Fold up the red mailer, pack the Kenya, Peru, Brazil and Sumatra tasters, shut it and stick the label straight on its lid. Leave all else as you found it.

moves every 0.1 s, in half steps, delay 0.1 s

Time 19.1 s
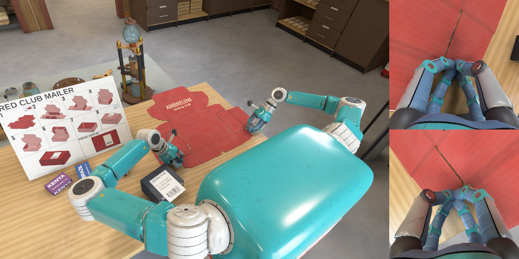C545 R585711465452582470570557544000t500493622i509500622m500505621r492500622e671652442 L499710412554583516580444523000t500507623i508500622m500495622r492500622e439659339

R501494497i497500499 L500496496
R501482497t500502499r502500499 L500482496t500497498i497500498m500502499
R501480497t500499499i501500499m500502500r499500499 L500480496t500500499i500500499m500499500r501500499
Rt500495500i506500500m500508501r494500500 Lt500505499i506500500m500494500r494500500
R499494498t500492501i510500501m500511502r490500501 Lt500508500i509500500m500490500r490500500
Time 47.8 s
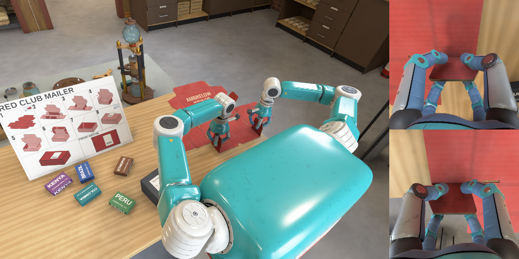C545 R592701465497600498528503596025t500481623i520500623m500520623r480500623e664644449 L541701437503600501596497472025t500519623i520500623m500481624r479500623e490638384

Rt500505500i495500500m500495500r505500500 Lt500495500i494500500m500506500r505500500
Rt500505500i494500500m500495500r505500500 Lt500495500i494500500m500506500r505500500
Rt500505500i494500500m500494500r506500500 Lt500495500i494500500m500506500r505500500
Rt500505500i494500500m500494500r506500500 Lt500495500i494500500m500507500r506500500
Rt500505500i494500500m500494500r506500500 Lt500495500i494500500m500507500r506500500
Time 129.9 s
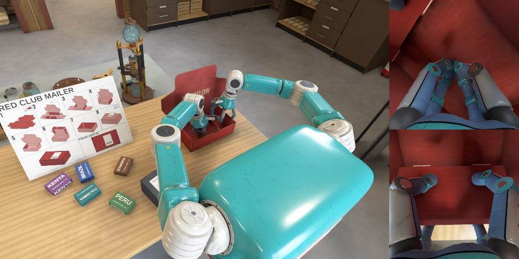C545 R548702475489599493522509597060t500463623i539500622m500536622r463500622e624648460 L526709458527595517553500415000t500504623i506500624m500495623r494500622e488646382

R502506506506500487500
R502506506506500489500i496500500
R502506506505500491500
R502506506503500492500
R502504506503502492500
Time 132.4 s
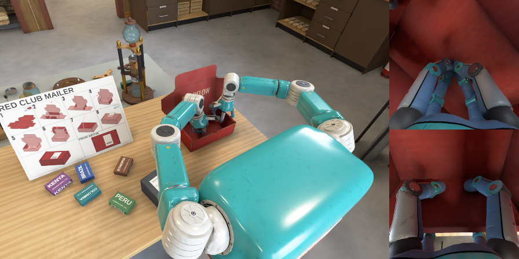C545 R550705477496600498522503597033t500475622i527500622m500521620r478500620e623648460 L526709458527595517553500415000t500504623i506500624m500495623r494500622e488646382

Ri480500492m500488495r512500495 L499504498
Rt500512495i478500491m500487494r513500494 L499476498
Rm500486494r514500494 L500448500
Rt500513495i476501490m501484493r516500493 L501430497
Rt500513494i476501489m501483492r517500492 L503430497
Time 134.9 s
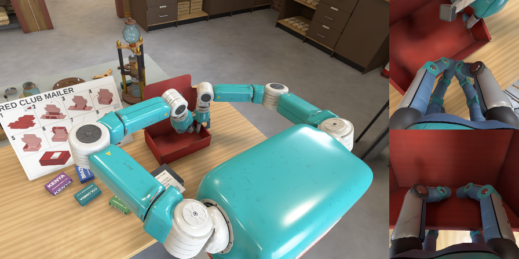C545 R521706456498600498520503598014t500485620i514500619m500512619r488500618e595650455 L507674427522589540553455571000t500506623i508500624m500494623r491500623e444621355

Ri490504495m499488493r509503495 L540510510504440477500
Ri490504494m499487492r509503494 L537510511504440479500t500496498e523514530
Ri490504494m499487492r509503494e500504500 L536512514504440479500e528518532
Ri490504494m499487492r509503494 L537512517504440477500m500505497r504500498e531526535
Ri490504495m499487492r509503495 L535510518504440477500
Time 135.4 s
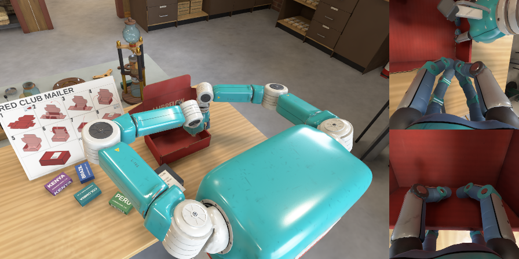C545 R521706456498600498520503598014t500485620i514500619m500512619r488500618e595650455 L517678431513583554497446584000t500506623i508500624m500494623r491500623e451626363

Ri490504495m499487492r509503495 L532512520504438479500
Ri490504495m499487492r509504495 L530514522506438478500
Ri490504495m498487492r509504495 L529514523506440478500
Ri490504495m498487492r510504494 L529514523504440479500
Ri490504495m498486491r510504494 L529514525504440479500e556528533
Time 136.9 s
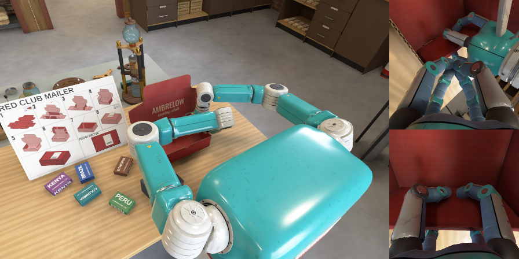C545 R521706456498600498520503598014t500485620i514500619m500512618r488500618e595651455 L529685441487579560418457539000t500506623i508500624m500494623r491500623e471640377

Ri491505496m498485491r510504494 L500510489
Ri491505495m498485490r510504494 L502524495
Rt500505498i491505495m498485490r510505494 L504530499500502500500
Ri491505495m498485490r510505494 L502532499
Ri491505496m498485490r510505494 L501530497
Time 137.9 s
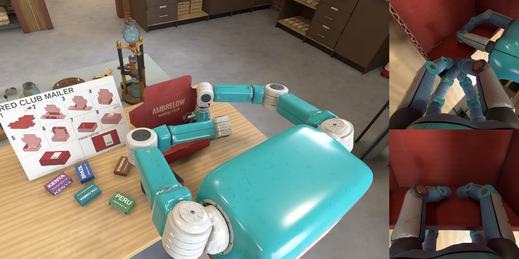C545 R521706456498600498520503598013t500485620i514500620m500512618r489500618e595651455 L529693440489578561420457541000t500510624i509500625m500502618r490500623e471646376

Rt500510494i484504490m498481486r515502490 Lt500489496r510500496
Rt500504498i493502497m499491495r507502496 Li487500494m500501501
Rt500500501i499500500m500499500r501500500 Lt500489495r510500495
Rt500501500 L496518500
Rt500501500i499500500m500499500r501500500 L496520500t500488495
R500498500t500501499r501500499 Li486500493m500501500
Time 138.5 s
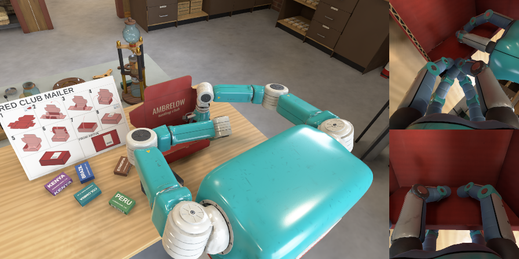C545 R521706456498600498520503598015t500485621i515500621m500513619r488500618e595651455 L529693440489578561420457541000t500509625i508500625m500503619r491500624e471646376

hold
Ri498500499m500498499 Lm500502500r511500495
Rt500502499r502500499
Ri497500498m500497498 L498520501
hold
Rt500501499i499500498m500498498r501500499 Lt500487494
Rt500489500i510500500m500510501r489500502
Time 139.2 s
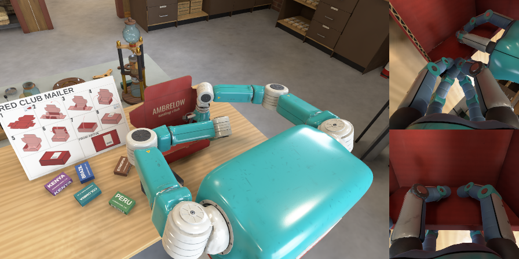C545 R521706456498600498520503598015t500484621i515500620m500513619r488500618e595651455 L529693440489578561420456541000t500509626i508500625m500503619r491500624e471646376

Rt500482501i518500501m500519503r480500504
Rt500480501i521500502m500523503r475500504
Rt500490501i513500502m500515503r485500503
Rt500497502i505500502m500507502r494500502
Rt500501501
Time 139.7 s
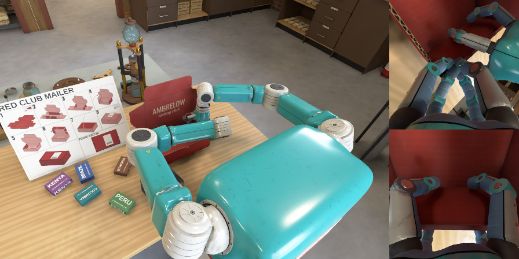C545 R521706456498600498520503598055t500466623i534500623m500534623r466500623e595651455 L529693440489578561420456541000t500509626i508500626m500503619r490500624e471646376

hold
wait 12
R499500503
hold
hold
R499466503
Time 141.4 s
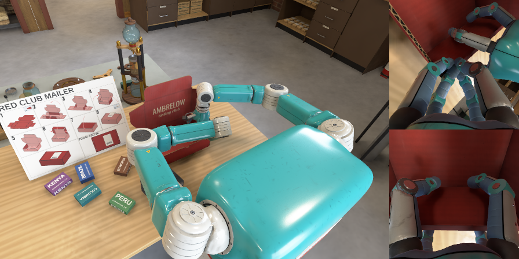C545 R521706456498600498520503598054t500467623i534500623m500534623r466500623e595651455 L529693440489578561420456541000t500509626i508500626m500503619r490500624e471646376

R499434503
R501424502
R500428500498500505500
R501446502487500522500
R501464504475500540500
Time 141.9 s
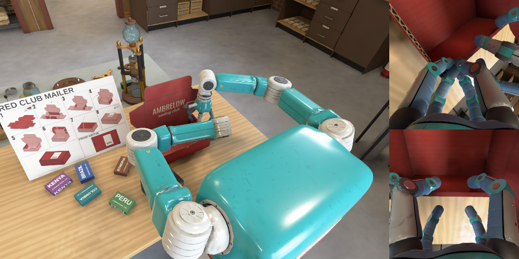C545 R520688456490599494520508598054t500467623i534500623m500534623r466500623e598643458 L529693440489578561420457541000t500509626i508500626m500503619r490500624e471646376

R500476504468502549500
R494478502467502552500
R487484499469502551500
R481492497469502551500
R479496496468502549500
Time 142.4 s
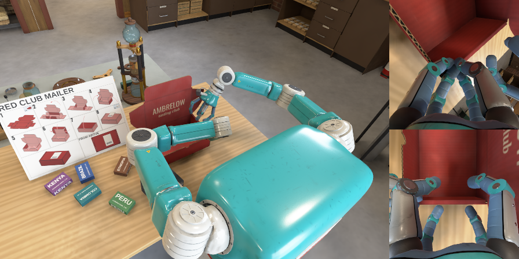C545 R517683455446577466508545589054t500467623i534500623m500534623r466500623e615657458 L529693440489578561420456541000t500509626i508500626m500503619r490500624e471646376

R479500496468502549500
R479502496469502551500
R480504497472502548500
R487512499483502528500
R496524500493502509500
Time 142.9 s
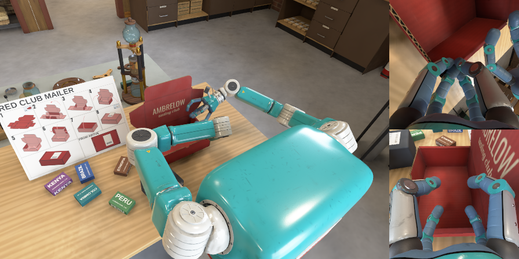C545 R511683453421538452487565574054t500467623i533500623m500534623r466500623e619675450 L529693440489578561420456541000t500509626i508500626m500503619r490500624e471646376

R500528500
R500528500500500500500
R500524500
R500530500r499500500
R500530500
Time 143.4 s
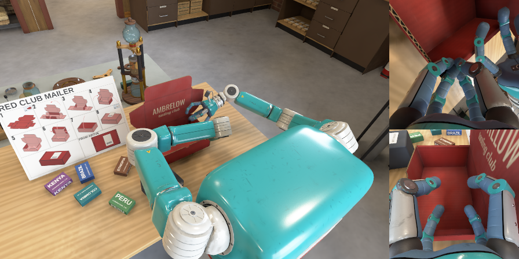C545 R511687453420537452486565574052t500467623i533500623m500532623r469500623e619677449 L529693440488578561420456541000t500509626i508500626m500503619r490500624e471646376

Rm500503501r496500500
Rm500504501r495500500 Li486500492
Rr494500500
Rm500505501r493500501
Rr492500501
Rm500506501
Rr491500501
L497516499
R501522502m500507500r490500501 L497498499
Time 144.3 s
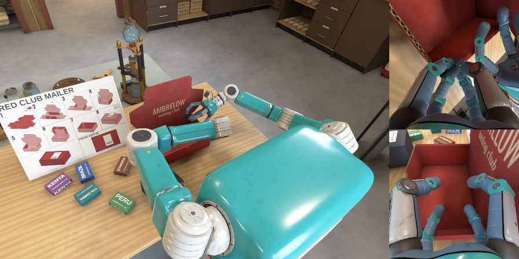C545 R511687453421538453487565575052t500467623i533500623m500532623r470500623e619677449 L529693440488578561420456541000t500509626i508500626m500503619r490500624e471646376

R501516502r489500501 L497476499
R503514501m500508500 L500448496e500468504
R502510499r490500501 L506434489t500488494r511500494e498456505
R505486496m500509501r490500500 L503440480499504503500t500492495i490500494m500499500r508500495
R506460493 L493454473498512505500t500496496i495500496m500494502r505500497
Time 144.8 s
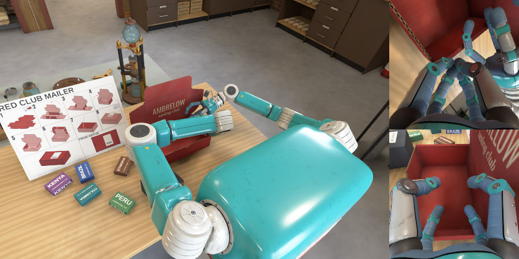C545 R511686453421538452487566574053t500467623i533500623m500533623r466500624e619676449 L530683438489579560420457542000t500509626i509500626m500502620r491500624e469638376

R505434491m500503500r497500500 L478466472497530508500t500507497i507500497m500482503r494500498
R509434490500500500500t500494501i506500500m500502500r499500500 L464478469494546513500t500500498i500500498m500490504r501500499
R523462499504502490500t500486501i514500500m500509500r493500500 L455488473494554517500t500508499i507500498m500483503r493500499
R541490505510502477500t500478500i522500500m500517500r484500500 L452494476494556517500t500503500i503500500m500493501r497500500
R549502504512504471500t500481500i520500500m500517500r484500500 L451496479494556517500t500512500i512500500m500487500r488500500
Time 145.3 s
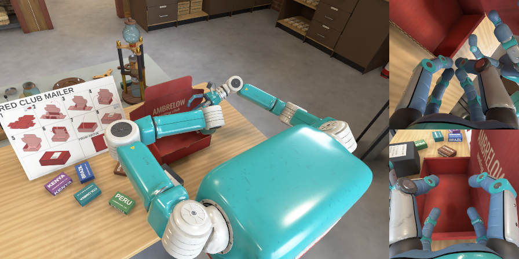C545 R515675453423544454491565576072t500458624i541500623m500543624r456500624e624668454 L521676431501581559446451569012t500513623i513500623m500488623r487500623e454632366

R550502501512504471500t500488499m500512499 L450496477494556517500t500503500i504500500m500496500r496500500
R551502497510504470500r495500499 L450496477492556518500t500510500i511500500m500489500r489500500
R550500495512504471500 L451496479492556518500t500503500i504500500m500496500r496500500
R548502490512504471500 L451496479494556517500t500511500i512500500m500488500r489500500
R549500487512504471500 L451498479494556517500t500503500i504500500m500496500r496500500
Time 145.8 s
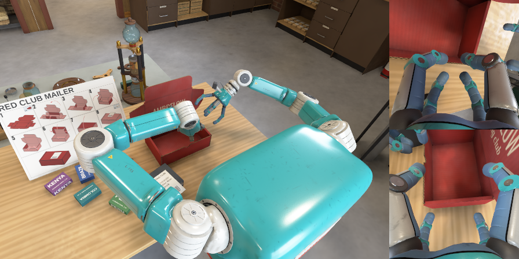C545 R529677453437568464511554583102t500443623i557500623m500558623r443500623e633657458 L508676425517586548497452587033t500523623i523500623m500477623r477500623e442627352

R547500483512504471500 L451498479494556517500t500510500i511500500m500489500r489500500
R546500480510506470500 L451496479494556517500t500503500i504500500m500496500r496500500
R545498478510506470500 L451496479494556517500t500511500i511500500m500489500r489500500
R545498478512504471500 L448498478494552517500t500516500i516500500m500483500r483500500
R544498476512502471500 L431502474494532513500t500522500i522500500m500477500r477500500
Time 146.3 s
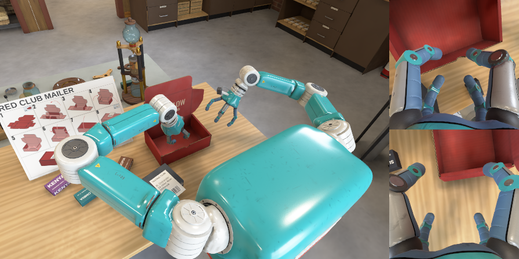C545 R542678449457587475529539587102t500443623i557500623m500558623r442500623e637647459 L494676418524592532549460578055t500535623i534500623m500466623r466500623e437624344

R539500469510500472500 L412506468493510509500i518500500e477492447
R512500439513478480500 L402508466492500507500m500489500
R487504408516454487500 L402508466492500507500
R475506394518444491500 L402510464491500506500
R474504392516444491500 L402510466491498506500
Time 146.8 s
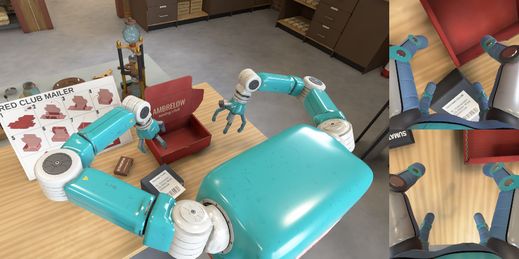C545 R547679433479596483515520597102t500443623i557500623m500558623r442500623e624644461 L469678410519595523559470575095t500554623i554500623m500446623r446500623e431624329

R476506391516442491500 L402510466492498507500
R476512391516442491500 L402508466492498507500
R475524396516444491500 L402506464492498507500
R478538401516444491500 L402504464492498507500
R481554409516444491500 L404502465491498506500
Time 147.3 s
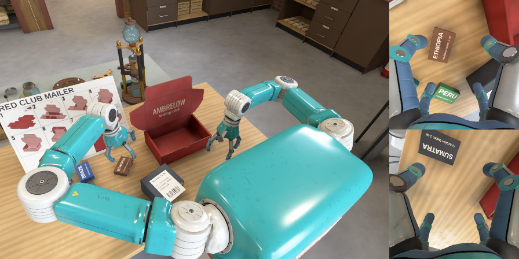C545 R541684404494600492462506592102t500443623i557500623m500558623r442500623e593644456 L441681400513598516559479578095t500554623i554500623m500446623r445500623e428624318

R483560421515446494500 L403500463491498506500e499490486
R490538452509468496500 L402498464492498507500e499490487
R498510484502490499500 L404494465492498507500
R502498499 L404498465492498507500
L404508465492498507500
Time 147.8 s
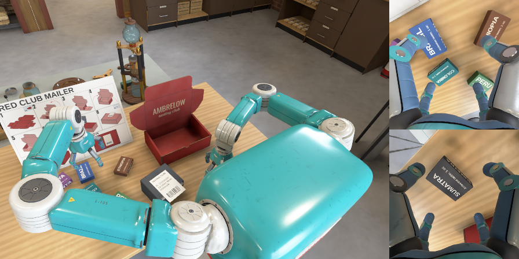C545 R538694391500600500435500576102t500443623i557500623m500558623r442500623e581647449 L414681390508599509558489580095t500554623i554500623m500446623r445500623e428623315

L407524466492498507500
L412540468492500507500
L422554471492500507500
L433560473492498507500
L461538483
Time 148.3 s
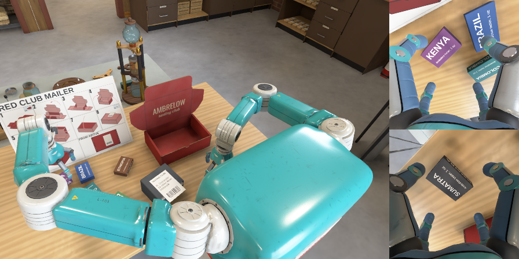C545 R538694391500600499436500577102t500443623i557500623m500558623r442500623e581647449 L390692381502600501558498582095t500554623i554500623m500446623r445500623e428630321

hold
L502496499
L502496499
hold
hold
R501496497
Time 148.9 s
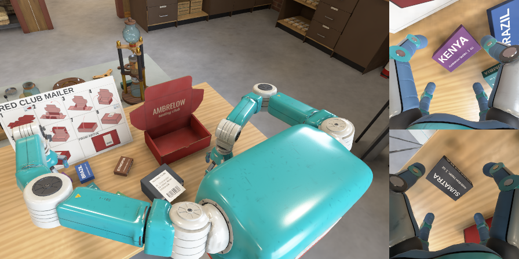C545 R538694391500600499436500577102t500443623i557500623m500558623r442500623e581647449 L386696380500600500558500582095t500554623i554500623m500446623r445500623e429631322

hold
hold
R501498497
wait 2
R506528500502500499500 L503518497
R511556500 L505540496
R509556501 L504548499
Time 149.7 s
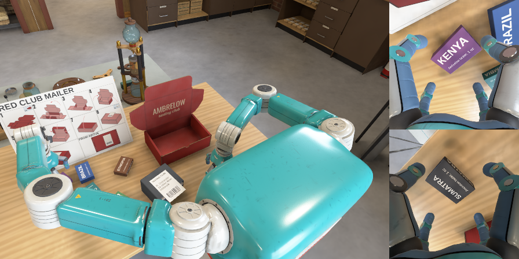C545 R539700391500600500436500577102t500443623i557500623m500558623r442500623e582651449 L387700379501600500558500582095t500554623i554500623m500446623r445500623e429634322

R504544500501498502500t500504500i496500500m500496500r504500500 L500542500t500499500i499500500m500501500r501500500
R502534499t500505501i495500501m500494501r506500501 L501532497
R501522497500500500500t500504500i497500500m500497500r503500500 L501522497t500493500i497500500m500504500r505500500
R501510497t500510500i491500500m500490500r510500500 L501510497t500488500i489500500m500512500r512500500
Ri490500500m500489500r511500500 Li489500500m500512500r512500500
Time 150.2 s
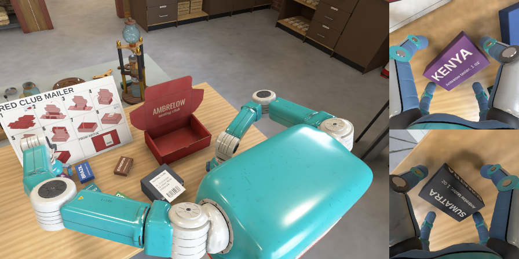C545 R540709391500600500435500576091t500448623i553500624m500553623r448500623e584655449 L387709379500600500557500582086t500548623i551500623m500449623r450500623e429638323

R502498499t500508500i489500500m500488500r512500500 Li489500500m500506500r505500500
Rt500505500i496500500m500495500r505500500 Lt500508500i495500500m500499500r505500500
Rt500493500i495500500m500501500r504500500 Lt500505500m500504500
Rt500497500i497500499m500495499r504500499 Lt500499500i493500499m500510499r510500499
Rt500502500i490500499m500489499r510500499 Lt500489499i484500497m500519497r517500497
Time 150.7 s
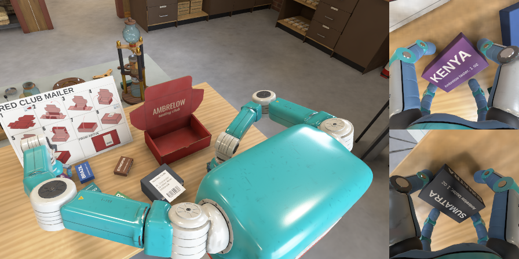C545 R540709391500600500435500576081t500451623i542500623m500545623r459500623e584656449 L387709379500600500557500582079t500549624i541500623m500456623r459500623e429638323

Rt500512499i483500497m500480497r517500497 Lt500488499i484500497m500518497r517500497
Rt500512499i484500497r516500497 Lt500486498i486500497m500518497r514500497
Rt500514498i487500497m500482496r513500497 Lt500486498i492500498m500518497r507500499
Ri494500499r509500498 Lt500488498i493500498m500516497r505500499
Rt500512499i496500499m500485497r507500498 Lt500490499i496500499m500514498r503500500
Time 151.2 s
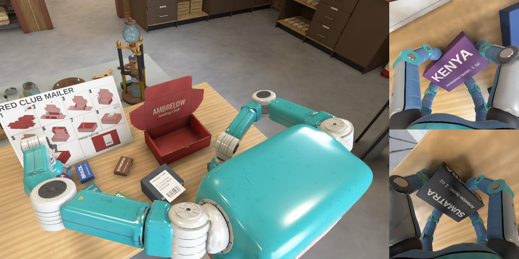C545 R540709391500600500435500576074t500453623i530500622m500540623r468500622e584656449 L387709379500600500557500582074t500546623i532500622m500459623r471500622e429638323

Rt500510499i499500500m500487498r505500499 Lt500492499i498500500m500512498r501500500
Rt500508499i501500500m500489498r503500499 Lt500493499i499500500m500510498r499500500
Rt500507500m500490499r501500500 Lt500493500i499500500m500509499
Ri502500500m500491499 Lt500493500i499500500r499500500
Ri501500500
R500490500t500509499i498500499m500489498r504500499 L500490500i498500500m500511499r502500500
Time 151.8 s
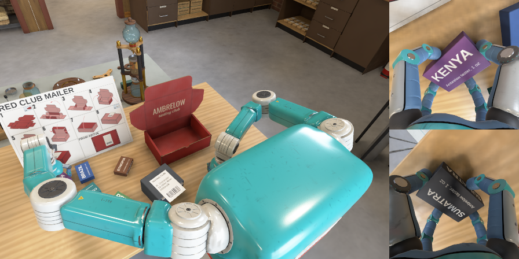C545 R540709391500600500435500576075t500452623i532500622m500541623r467500622e584655449 L387709379500600500557500582075t500547623i533500622m500459623r469500622e429638323

R500452500t500510499i496500499m500487498r506500499 L500450500t500491499i497500499m500512498
R499410503t500511499i495500499m500486497 L504406500i496500499r503500499
R492394512500502500500i497500500 L521392504500508500500
R481402529500506500500t500509499i498500500m500487498r504499499 L539400512498520501500t500492499i498500499m500511498r501500499
R467428556500508500500t500508499i499500500m500488498r503499499e509458512 L565426522498538501500
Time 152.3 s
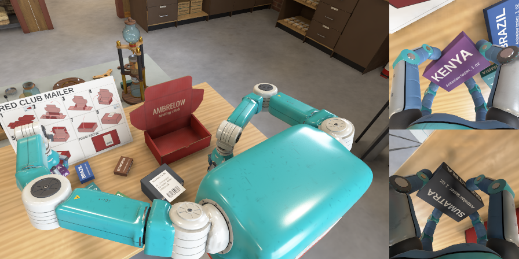C545 R538691393500600500436500577074t500453623i530500622m500541623r468500622e583643451 L390690380500600500561500579075t500547623i533500622m500459623r470500622e428627319

R453454577500508500500i501500500m500489498r502499499e519476514 L589454529500554500500t500493500i499500500m499510499r500500501
R447478588502508499500t500507500m500490499r502499500 L601476533499562498500
R446494591502506499500r501499500 L605490536499562498500t500492500i498501500m499511498r501500500
R444500591500506500500r502499500 L607498535499562498500e503494514
R444500591501508502500t500508499i498500500m501488498r504499499 L605496536501562497500e504494522
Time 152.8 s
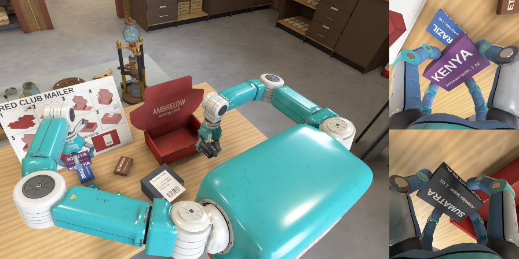C545 R524683415501600500442500581075t500453623i532500622m500541623r467500622e585638453 L415682389499600499593501537075t500547623i533500622m500459623r469500622e429623319

R446500591503508501500t500509500i497500500m501487498r505499499 L605496537501562497500e506498532
R446500591503506501500t500510499m501487497 L604498540500562500500
R444500591501504502500t500509499r504499499 L600498546500562500500
R448500585t500508499i499500499m501488497r503499499 L592498547499558498500
R471498551502502499500i500500499m501489498r502499499 L557498529499534498500
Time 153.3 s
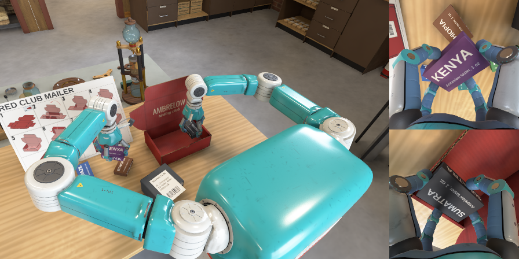C545 R508683441500600500447500585075t500453623i531500622m500541623r468500622e579636450 L443682401500600500598500478075t500547623i533500622m500459623r469500622e432624332

R491498514t500507500i501500500m501490499r502499500
Rm501490499r502499500
R500496496501500502500t500508499i499500500m501488498r504499499 L501496497
R501504497t500509500i497500500m501487498r505499499
R501538497t500510499i496500499m501486497r505499498
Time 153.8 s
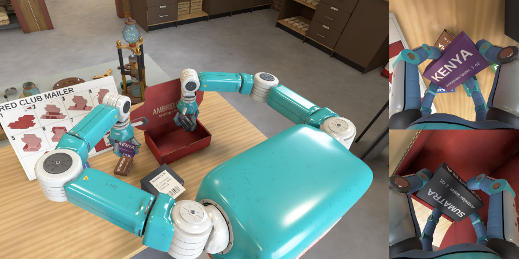C545 R505684445500600500447500585075t500453623i531500622m500541623r468500622e578636449 L448682404500600499595500469075t500547623i533500622m500459623r469500622e432624334

R503576497t500509499i497500499m501487497r504499499
R503594497i499500500m501488498r504499499
R503592497t500508499m501489498r503499500
R503564497i500500501m501489498r503499499 Li497501499m499511498
R502536499t500506500i499500500m501492499r502499500 Li497501499m499511498
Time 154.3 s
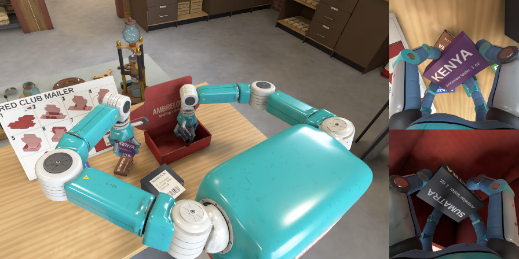C545 R506705444500600500447500585075t500453623i531500622m500541623r468500622e578647448 L448682404500600499595500469075t500547623i533500622m500459623r469500622e432624334

R502512499t500502500i499500500m500497500r501500500 Li497501499m499511498
Rt500499500i500500499m500501500r499500500 Li498501500m499511498
Rt500498500i502500500m500502500r498500500 Lt500492499i498501500m499511498
Rt500497500i504500500m500503500r497500500 Li498501500m499512498
Rt500496500i505500500m500504500r496500500 Li497501499m499511498
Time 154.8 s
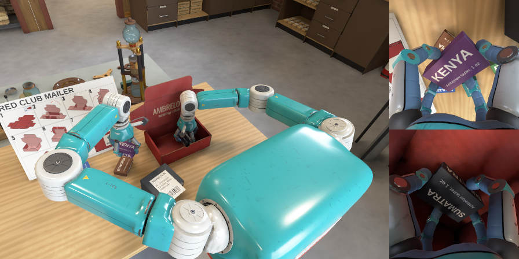C545 R506708444500600500447500585079t500451623i532500622m500543623r466500622e578648447 L448682404500600499595500469075t500547623i533500622m500459623r469500622e432624333

Rt500492500i518500501m500509500r484500501 Li497501499m499511498
Rt500495500i517500501r484500501 Li498501499m499511498
Rt500499500 Li498501500m498511498
Rt500504500i507500500m500502500 Li499501500m498511498
Rr497500500 Li499501500m498510498
